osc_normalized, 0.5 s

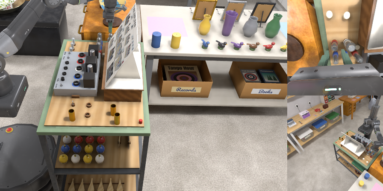R 619 476 139, 0 0 -100, 2 -100 0, 40. Base. Camera 713 -1134 1068, 7 73 -68, 100 -3 7

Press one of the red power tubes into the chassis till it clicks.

[0.007, 0.015, -0.029, 0.000, 0.000, 0.000, 0.26, 0.000, 0.000, 0.000]
